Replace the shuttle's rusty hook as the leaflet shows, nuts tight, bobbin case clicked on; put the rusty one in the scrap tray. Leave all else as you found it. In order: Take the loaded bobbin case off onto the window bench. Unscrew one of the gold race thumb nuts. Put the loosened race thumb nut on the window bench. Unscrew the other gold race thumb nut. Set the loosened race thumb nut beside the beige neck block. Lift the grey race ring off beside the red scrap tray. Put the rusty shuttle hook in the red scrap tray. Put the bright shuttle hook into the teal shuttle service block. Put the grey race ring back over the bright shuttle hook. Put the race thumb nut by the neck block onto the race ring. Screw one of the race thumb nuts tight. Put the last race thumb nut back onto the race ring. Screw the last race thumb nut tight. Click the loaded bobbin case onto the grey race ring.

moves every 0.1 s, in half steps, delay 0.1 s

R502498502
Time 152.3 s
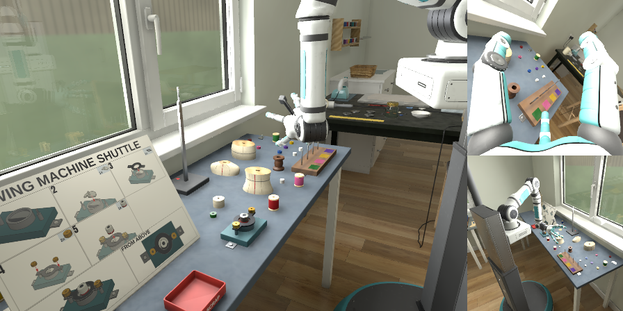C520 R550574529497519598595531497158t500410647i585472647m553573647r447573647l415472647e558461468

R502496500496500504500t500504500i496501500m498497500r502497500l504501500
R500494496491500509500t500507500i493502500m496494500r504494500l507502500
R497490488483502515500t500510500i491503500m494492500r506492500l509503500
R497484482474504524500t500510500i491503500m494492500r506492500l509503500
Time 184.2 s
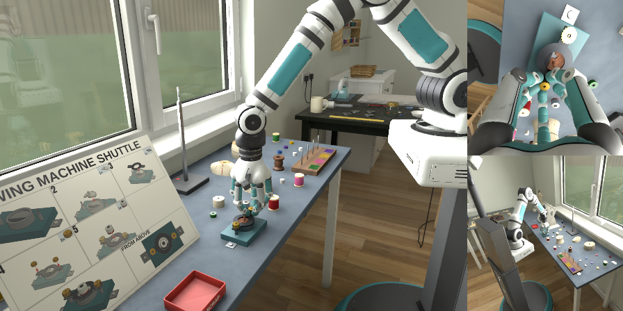C520 R509613453500600500465500594025t500482646i517492646m514518648r485512645l485494645e579476463

R502500502500604500500i503502502
R502500502500604500500t500499500
R500500502500604500500
R500500502500602500500i499500499
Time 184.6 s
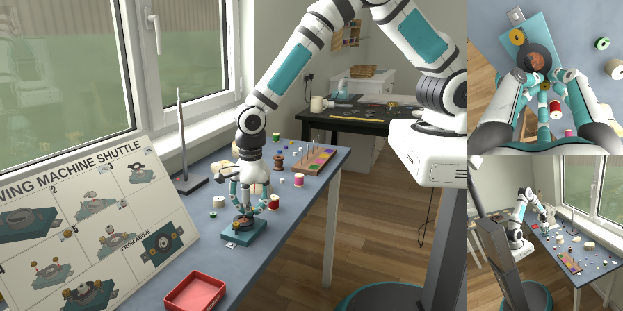C520 R510613453500600500542500591023t500483645i520493647m514516647r485512645l485494644e579476463

R502500502500568500500
R502500502500526500500i499499499
Rt500498501
Rl501500500
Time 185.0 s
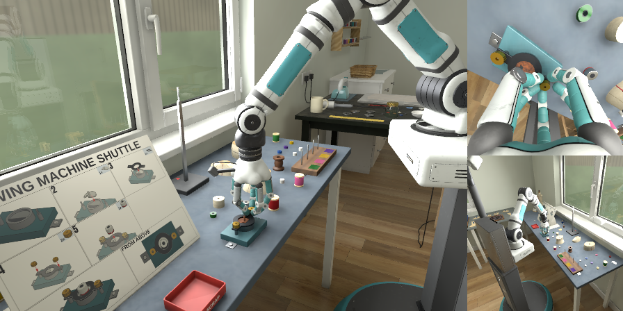C520 R509613453501600500575500567023t500483645i519493646m514516647r485512645l485494644e579477463

Rt500497502i500501500m498500500r504504501l497500502
Rt500501501i496502500m496497499r506501501l500501502
Rt500502501m496496499
Rt500503501i496502500m496496500r503498501l503502501
Rt500503501i495502500m497497500r503496500l504502500
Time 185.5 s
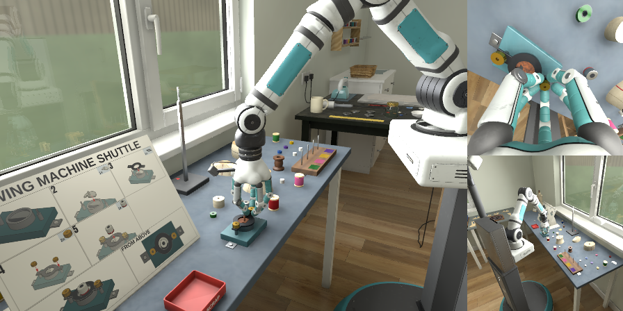C520 R509613453500600500575500567019t500484646i517494647m511514646r490514646l484494646e579477463

R504500502502496500500t500504501i495502500m497497500r501500500l505502500
R504502502502492500500t500499500i495502500m499500500r500500499l500500499
R504502502500460500500t500501499i498501499m499498499r502497498l503501498
R504502502500420500500t500504498i494501496m496494496r506492496l508502496
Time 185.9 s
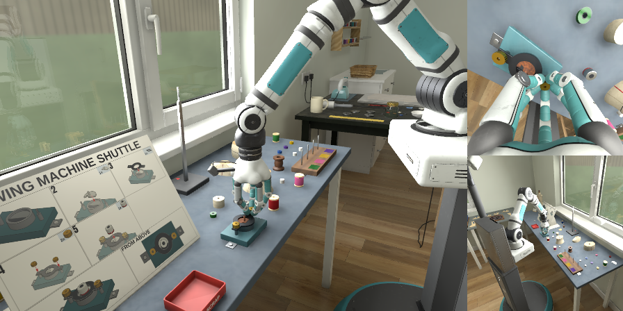C520 R509613453500600500573500568016t500486647i513496647m509513647r490514647l485495648e579476462

R504502502500400500500t500508497i490502494m494490494r509489494l513505494
R504502502500394500500t500509496i488503493m492489493r510488493l515507492
R504502504502394500500i488503493l514507492
R504502504502394500500i487501492m493491494r509489492l513508492
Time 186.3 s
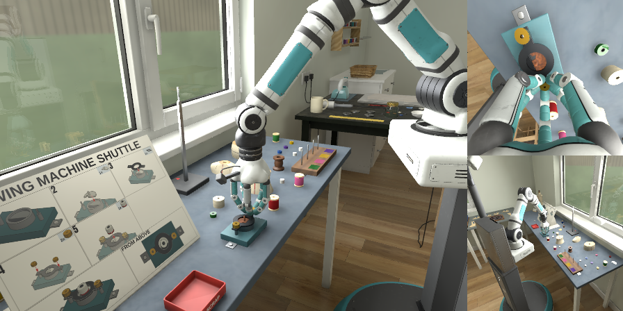C520 R509613452499600500515500599012t500487646i513498647m508511646r490512647l486494647e579476463

R502502504500392498500i487499493
R502502504500392498500
R502500504500392500500
R502500504500392502500
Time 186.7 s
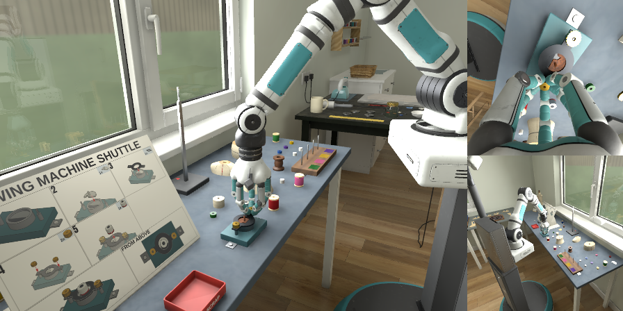C520 R509613452500600500440500580012t500486647i512497646m509510646r491511647l486494647e579476463

R502500504500394502500
R502500504502394500500t500509495i487499493m492493494r508491493l512509492
R500500504502394500500
R500500504500392500500
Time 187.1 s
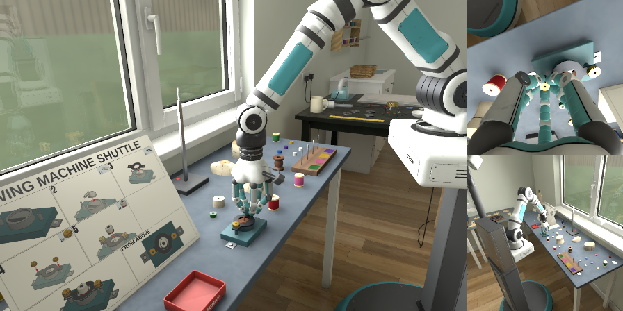C520 R510613452500600500401500513012t500486647i513497646m509510646r492511647l487494647e579476463

R500500504500392500500
R500500502500394502500
R500500502500394502500
R500500502500394500500
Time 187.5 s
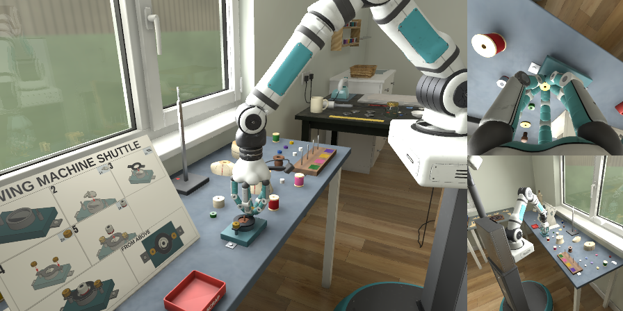C520 R510613453500600500421500438012t500486647i513497646m509511646r492512647l487495647e579476463

R500500502500392500500t500509495i486498493m490492494r509490493
R500500502500392500500r513492493
R500500502500392500500r516495493
R500500500500392500500m489492493r519497493
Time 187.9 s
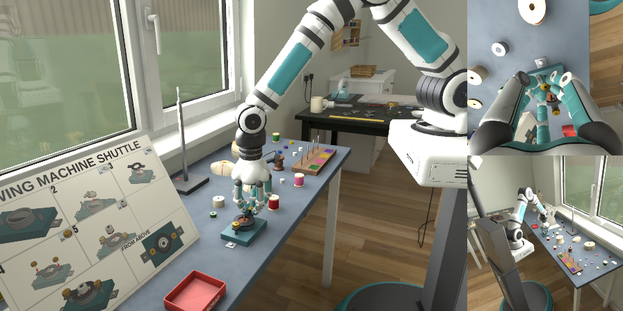C520 R510613453500600500489500401014t500487646i513496646m510511647r485507646l487496647e579476463

R502500498500394500500t500507496i486498493r520499494l512505493
R502500498500394500500m487492492r517499494l512502493
R504500500500392500500
R504500500500420500500
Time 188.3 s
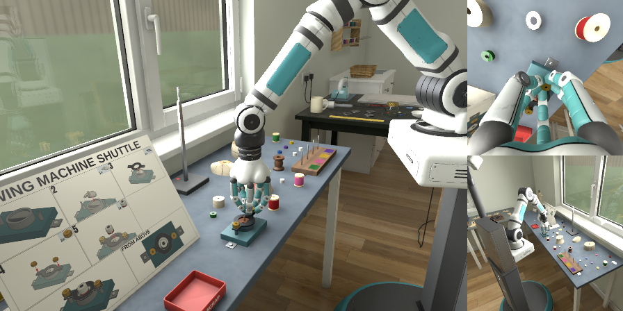C520 R509613453501600500563500422012t500488646i512494646m512511647r488508646l488497646e579477463

R504500500500464500500i487501493m485493492l513501493
hold
R504500502498496500500
hold
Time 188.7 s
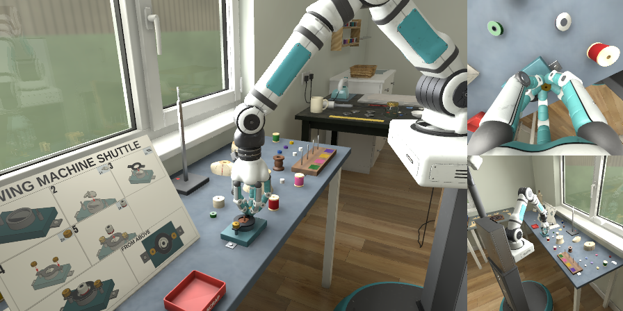C520 R509613453501600500586499449013t500487646i512494646m511511647r488508646l488496646e579477463

Ri487503493m484494492l513500493
Rt500507496i488503493m486492492r514497494
Rt500503498i494501497m493496497r506498498l506500497
R504500502500500500500t500500499i500499500m500499500r501500500l500501500
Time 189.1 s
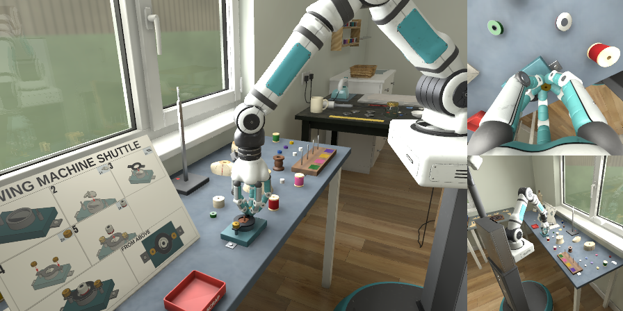C520 R509613453501600500586499450013t500487646i512494646m511512647r488508646l488495646e579477463

Rt500499500m501500500r500501500l499500500
R504500502500502500500i501499500m500501500
R504500502500530500500t500499500m500502500r500502500l499500500
R504500502500572500500t500499500i501499500r500503500l499499500
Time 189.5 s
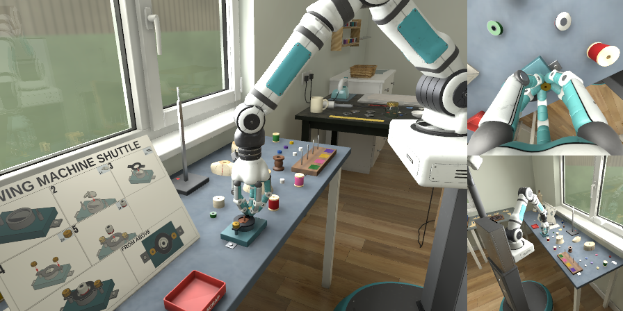C520 R509613453501600500586499448016t500485646i514493647m513512647r487508646l487495646e579477463

R502500502500596500500t500495500i505499500m502505500r498506500l495498500
R502500502500602500500t500495500i507500499m501504499r499508500l494497500
R502500502500604500500m500503499r500508500l493497500
R502498502500604500500i503501500r501508501l496499500
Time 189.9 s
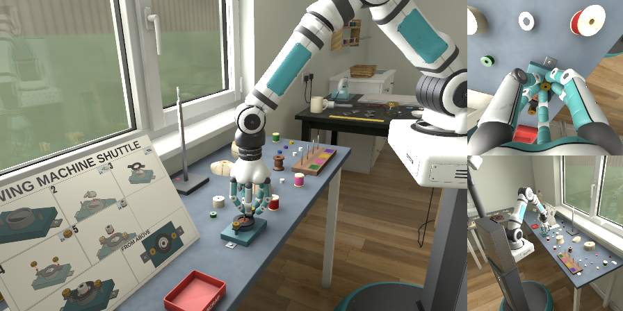C520 R509613453500600499537499407022t500481646i517492646m513515647r487512646l483494646e579476463

R502498502500604500500l499500500
R502498500500604500500r500504501
R502500500500604500500i499501500r499502501l501500500
R502500502500604500500r499501501
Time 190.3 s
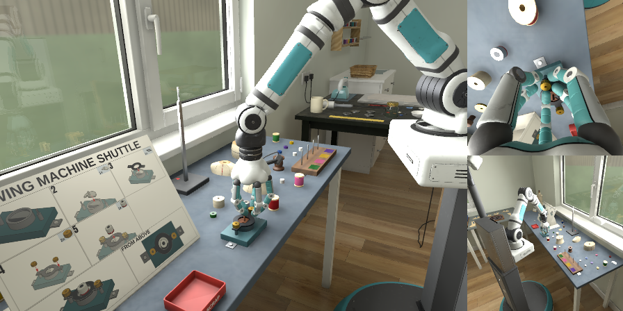C520 R509613453500600500451499413027t500480646i520493646m513516646r489520646l480493646e579476463

R502500502500604500500m499501500r499500501
R502500502500604500500m499501501r499499501
R502500502500604500500r499497500
R502498502500604500500
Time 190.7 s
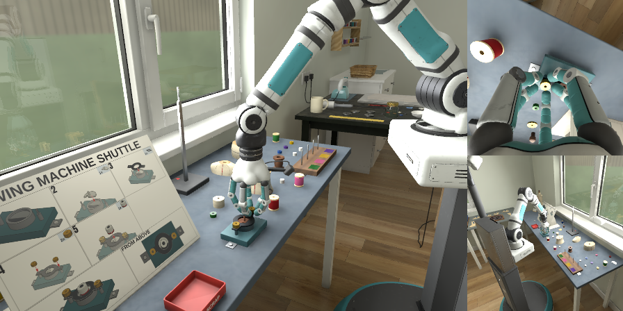C520 R509613453499600500406499465027t500480646i520494646m512515646r488520647l480493646e579476463

R502498502498604500500m500503501
R502500500498604500500m500503501
R502500500500604500500m500503501
R502500502500604500500i501500501m500501501r501499500
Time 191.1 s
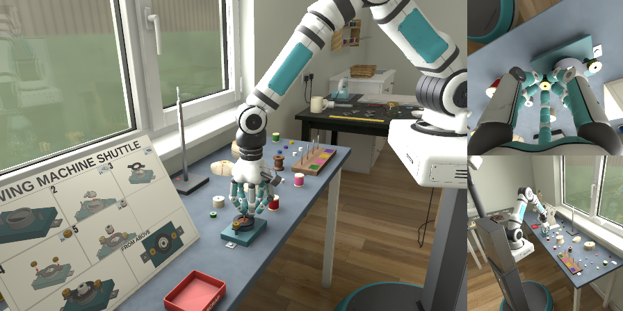C520 R509613453499600500409500542026t500480646i519494646m512517646r487518647l480493646e579476463

R502500502500604500500i502500501m500499500
R502498502500604500500
R502498502500604500500
R502500502500604500500i503501502
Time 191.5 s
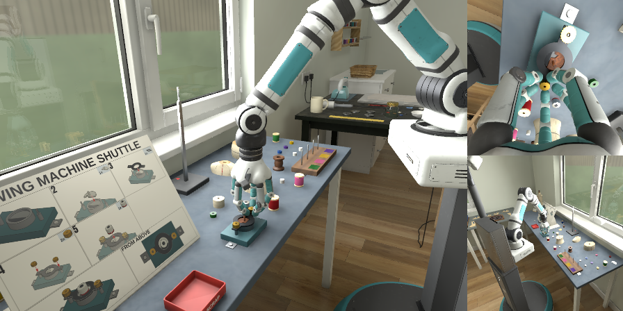C520 R510613453500600501476499597025t500480646i518493646m512517647r488517647l480493646e579476463

R500500500500604500500t500499501
R502500500500604500500
R502500502500604500500i499500500
R502500502500584500500i499500499
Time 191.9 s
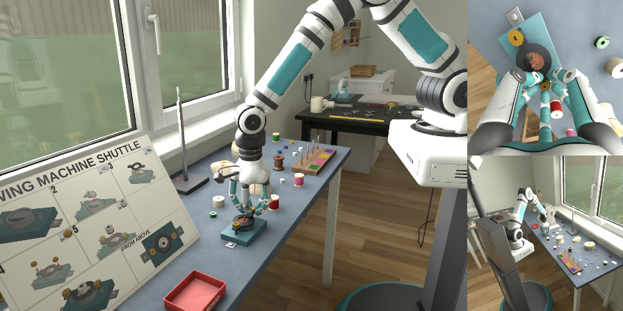C520 R510613453501600500552499585024t500481646i521494648m512517647r488517647l480493646e579476463

R500500502500544500500t500497502
hold
hold
Rt500499501i498500500m499498500r501499500
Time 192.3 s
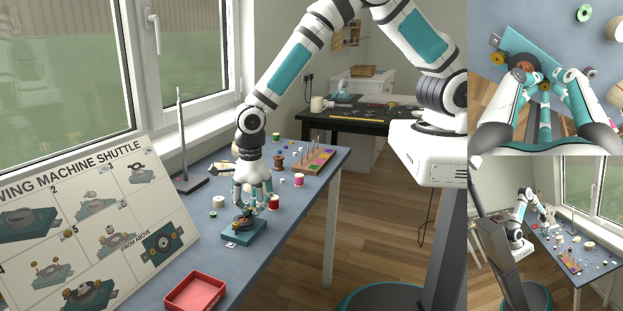C520 R510613453501600500575499566024t500481646i520494647m512517647r488517647l480493646e579477463

Rt500504501i495501500m497495500r503496500l504501501
Ri495501500
R502500502500496500500t500505500i495501500m497495500r503495500l504502500
R504502502t500506500i495502500m496495500r503495500l506502500
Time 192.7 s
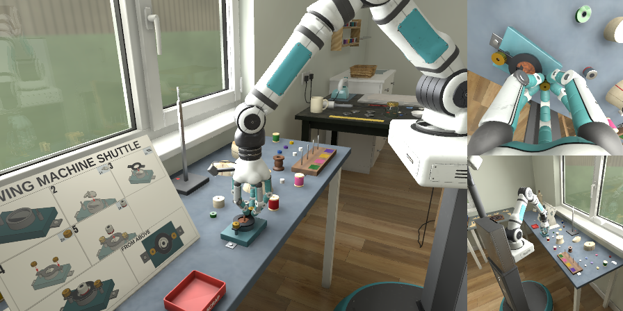C520 R509613453500600500575500567017t500485647i516495647m509513647r490514647l483494647e579476463

R504502502500488500500i495502499m499498499r500499499l506502499
R504502502500452500500t500501499i496501499l501500499
R504504502502414500500t500504497i494501497m495493496r506493496l506502496
R504504502502398500500t500507495i491502494m493489493r509489493l510504493
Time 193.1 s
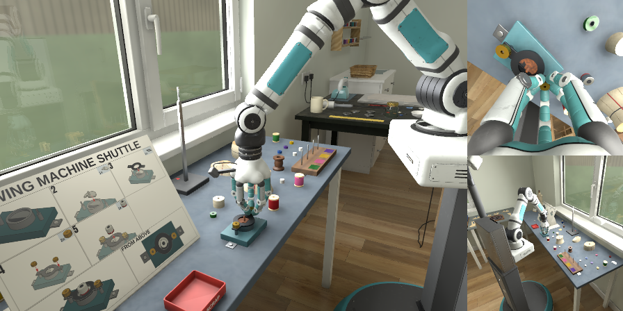C520 R509613453500600500556500583015t500487647i513496647m509512647r489514647l484495648e579476463

R504502502500394500500t500510495i488504493m491487492r511487492l514505492
R504502504500394500500
R504500504500394500500l513505493
R504500504500392500500i489504493m492489493r510489492
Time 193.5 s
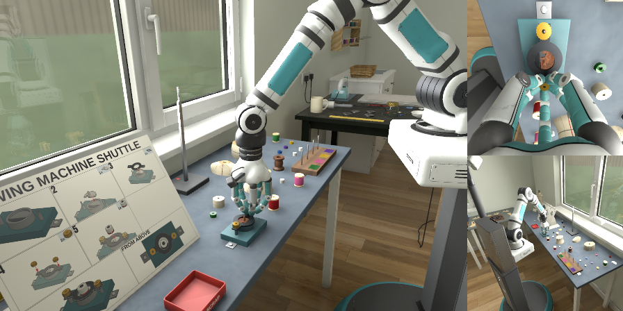C520 R509613452499600500481500598012t500487647i512496647m508511647r490512647l485495646e579476463

R502502504502392500500
R502500504502394500500
R502500504500394500500
R502500504500392500500
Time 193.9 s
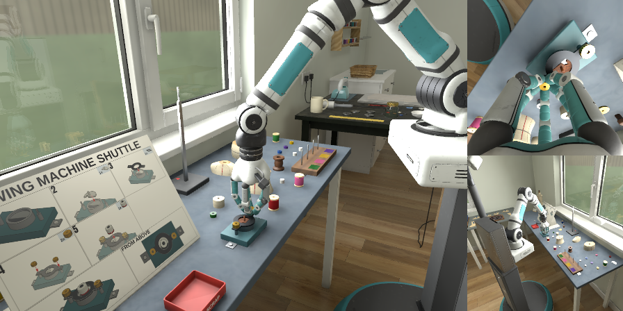C520 R509613452499600500412499547012t500486647i513495647m507511647r491511647l486495646e579476463

R502500504500392500500
R502500504500394500500t500511494m495485492r509490493l511505494
R502500504500394500500i487505493m499483492
R502500502502392500500m502480491l510505494
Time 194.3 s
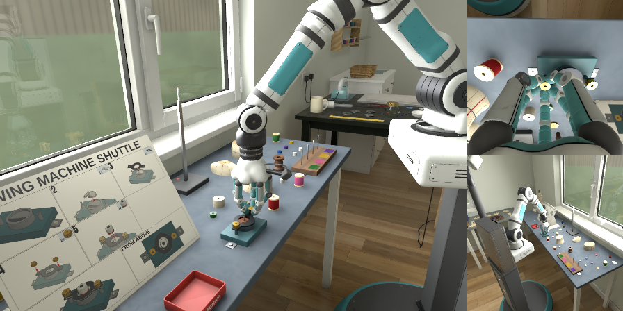C520 R510613453499600499402499480013t500486647i514495647m501516647r491511647l487495646e579476463

R502500500502392500500r509493494l509505495
R502500500500394500500i486506491m505482493r507489493l508504495
R502500502500396500500
R504500502500396500500i486508491r505488493
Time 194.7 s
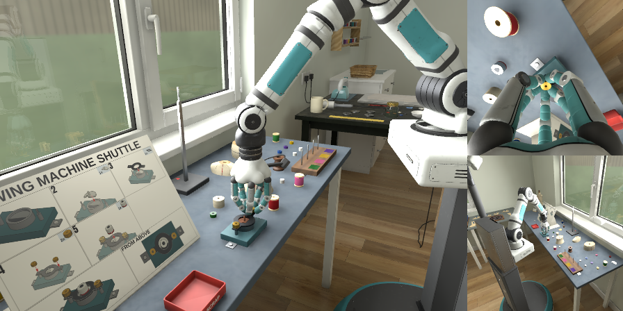C520 R509613453500600500447500415011t500487647i514494647m502514646r493511646l487497646e579476463

R504500502500396500500
R504500502500396500500
R504500502500396500500
R504500502500396500500
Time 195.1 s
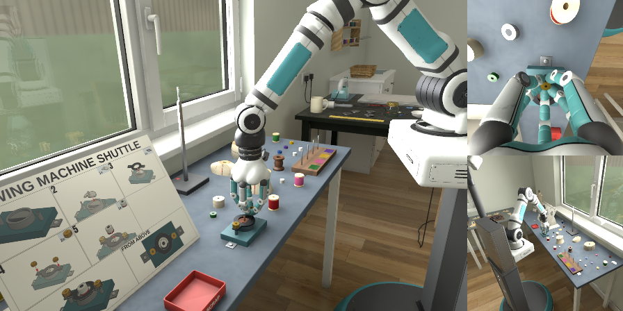C520 R509613453500600500524500403011t500487647i515495647m502514646r492510646l487497646e579476463

R504500502500396500500
R504500504500398500500
R502498504500422502500i486508491r505488492l508502495
R502498504500454502500
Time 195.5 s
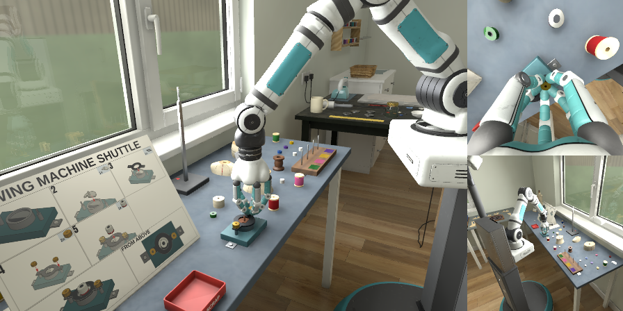C520 R509613452501600500584499446011t500487647i515495647m502514646r492510646l487497646e579476463

R502496504500476500500
R502496504500486500500
hold
hold
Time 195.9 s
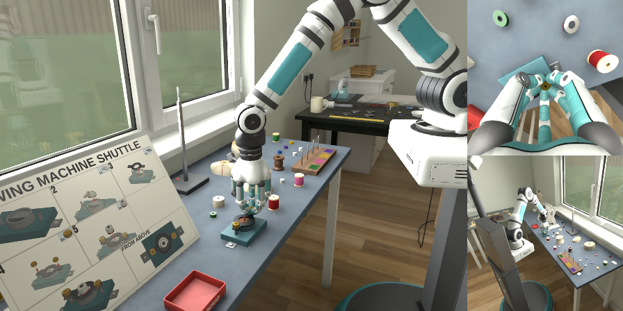C520 R510613452500600500593500462011t500486647i515495647m502513646r491510646l487496646e579476463

R502492504
R502488504
R504480506500508500500t499511494r505487493l508503496
R509472511500520500500
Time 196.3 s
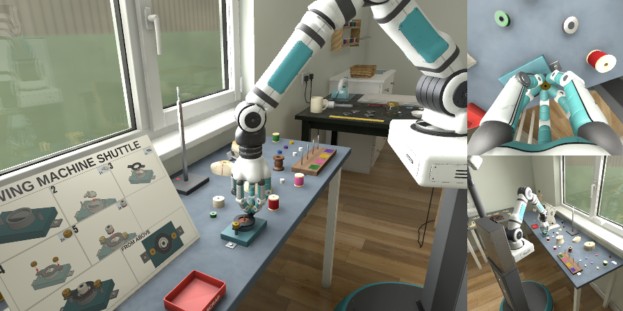C520 R510611453500600500592500462011t500486647i515496647m503513646r492510646l487496646e580476463

R520474521500544500500
R530482528500566500500
R538490533500584500500
R543494537500594500500
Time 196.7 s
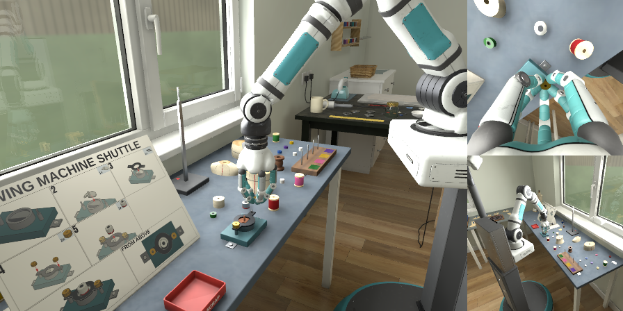C520 R514607458500600500571500430010t500486647i515496647m503513646r492509646l487496646e584472465

R543496539500596500500t499512493i485506491m503484494r504488493l507504496
R543498541500598500500
R543500541500598500500
R543498541500598500500
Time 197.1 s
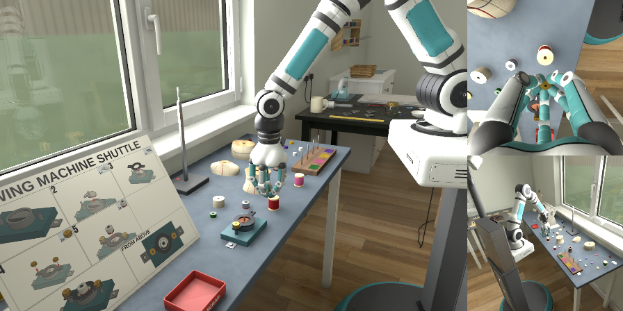C520 R524607466500600500505500400010t500486647i515496647m503513646r492509646l487496646e590467469

R543498539500598500500
R543498539500596500500t499513493i484505491
R543498539500596500500
R545498539500598498500
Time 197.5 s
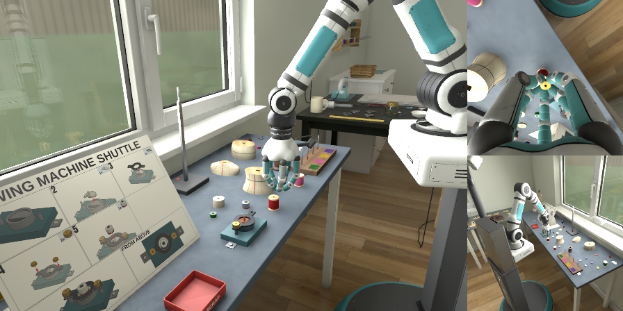C520 R533607475499600500436499423010t500486647i515496647m503512647r492509646l487496646e595464472

R543498541500598498500
R543500541500596500500
R539506535500586500500
R532516528500572500500
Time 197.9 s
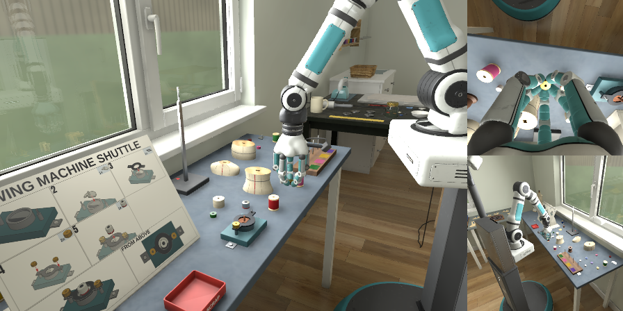C520 R542607483500600500401500486010t500486647i515496647m504512647r492509646l487496646e600461476

R521534519500546500500
R511548509500522500500
R504550506500508500500
R502546502502502500500
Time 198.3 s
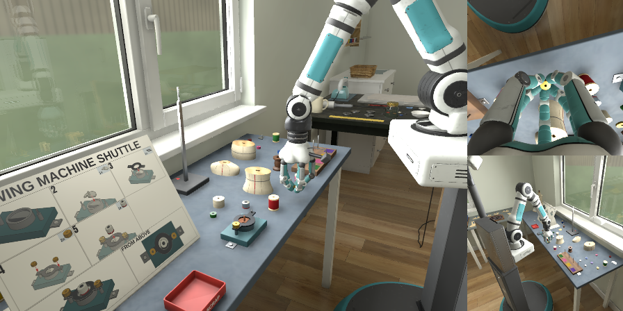C520 R545616486500600500401500516010t500486647i515496647m504512647r492509646l487496646e596463478

R504534500t499513493i483505491r503489494l506504497
R502520500
R502510502
R502506502
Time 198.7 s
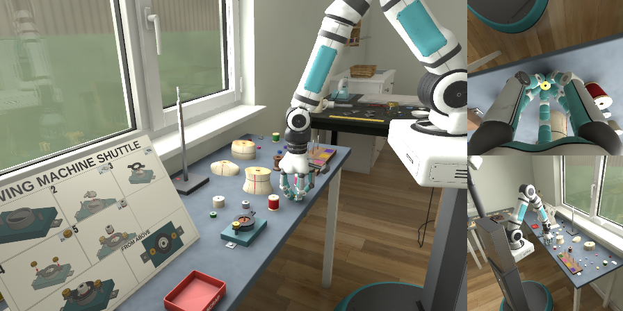C520 R546622486500600501401500517011t500486647i515496647m504512647r492509646l487496646e589468479

hold
hold
Rt500507496i491502495m499494497r502494497l503502498
Rt500501500i499500500m500499500r500499500l501500500
Rt500499500i501500500m501500500r499500500l499500500
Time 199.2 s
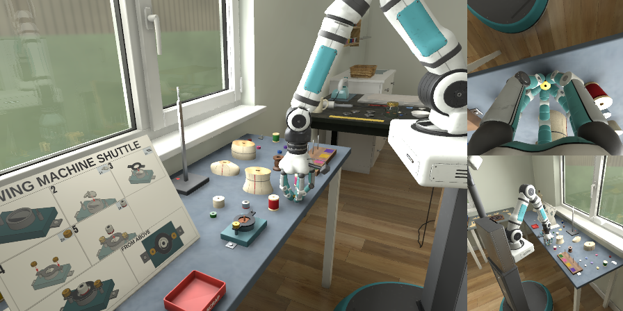C520 R546623486500600500401500517012t500486647i515496647m503513647r491510646l486496647e589468479

Rm502500500r500500499
Rt500498500i501500500r500500499l499500500
Rt500498500i502499500m502500500r499500499l499499500
R502504502t500494500i506498500m505503500r497504499l495498499
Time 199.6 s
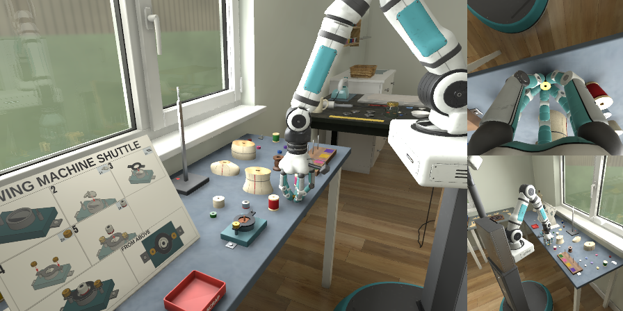C520 R545623486500600500401500517014t500485647i515495647m503515647r490511647l485496647e589468479

Rt500491500i508497500m509506500r496506500l492497500
R502500500t500491500i508497500m511506500r498506500
R504492500498500500500t500492501i507498501m511505501r499504501l496499501
R504480502t500495501m505501501
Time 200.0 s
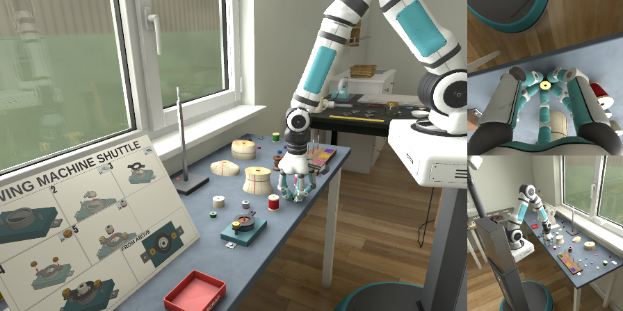C520 R545623487500600501401500517026t500479646i521493646m510518646r487516646l480494646e589468479

R502464502t500501500i499500500m500499500l501500500
R502448500t500504500i497501500m497498500
R500438496500504502500
R491436487500516506500
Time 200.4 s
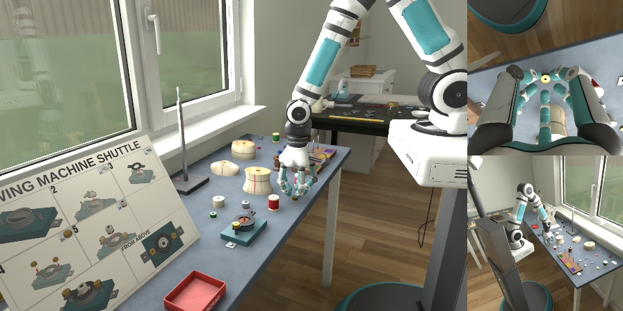C520 R545616486500600500401500517030t500476647i523493647m514519647r487517647l479493647e595464479

R478442475499532512500
R463454459495552520500i499500500
R454466445492564525500
R454476443488566523500
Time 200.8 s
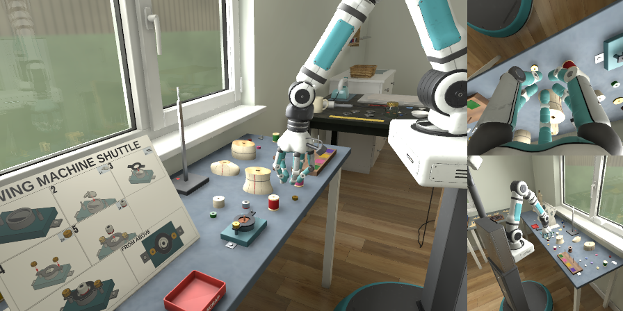C520 R540603481490599500409491540027t500478647i521493647m513518647r487517647l479493647e606458475

R454482445483566521500
R452486445481566519500
R450490441479568514500
R445496438475570510500
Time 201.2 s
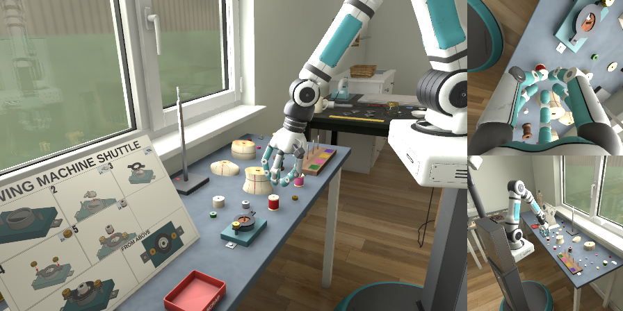C520 R529599468474597499442485580027t500478647i521493647m513518647r487517647l479493647e607458470

R443500436474572504500
R443504436474572498500
R445510436477572490500
R446516440480570479500
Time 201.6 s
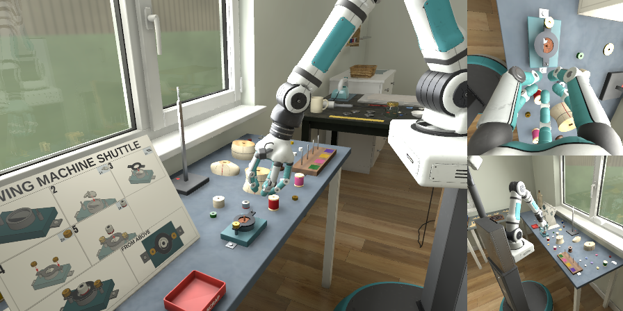C520 R516599453470595497493501600027t500478647i520493647m513518647r487517647l479493647e599462465

R446522442486570473500
R446528444492570469500
R452532447496562470500
R467534462498546478500
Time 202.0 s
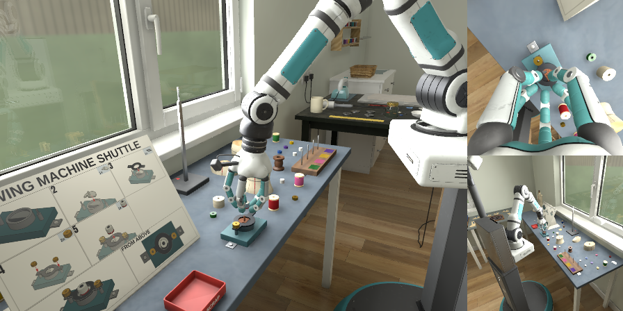C520 R504605440489599499546506589027t500478647i520493647m513518647r487517647l479493647e584473458

R482530479499528488500
R493524492500512496500
R500518500
R502510502
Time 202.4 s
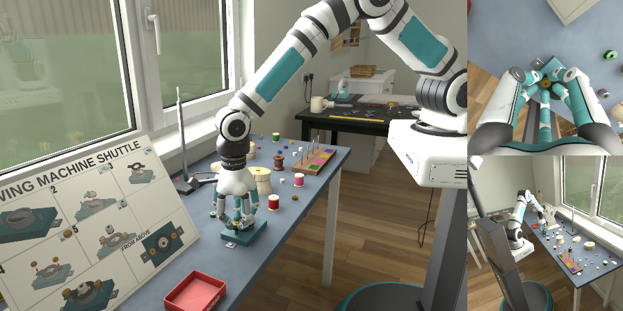C520 R499612434501600501566499575027t500478647i520493647m513518647r487517647l479493647e574483454

R502506502
hold
hold
Rt500503500i498501500m500499501r502499500l502501500
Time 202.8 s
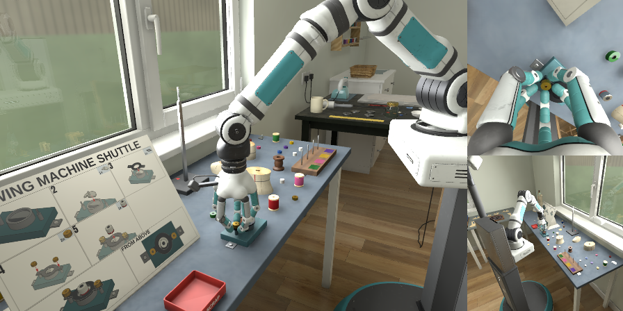C520 R499613434500600501566499575027t500478647i520493647m512517646r487517646l479493647e574484454

Rt500505500i495502500m498497501r503497500l505502500
Rt500505500r503497500
Rt500505500i495502500m498497501r503496500l505502500
R502502500500498500500t500505500i495502500m501501501r503496500l505501500
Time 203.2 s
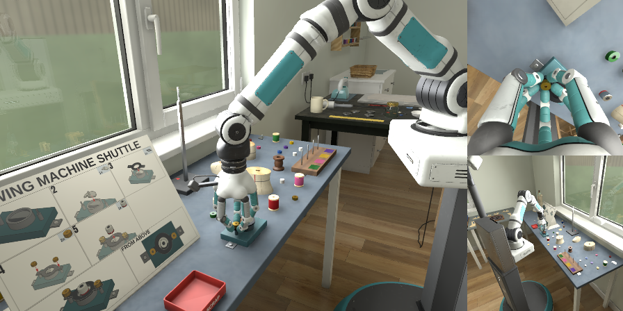C520 R499613434500600501566499575020t500483647i517494647m510515646r489515647l482494647e574484454

R502502500500488500500t500505500i495502500r503496500l505501500
R502502502498452500500t500505500i499500500r500500499l505502500
R502502502498416500500t500502499i496501498m500498500r503497498l503501499
R502502502500398500500t500506496i490503494m497492496r508492494l508503495
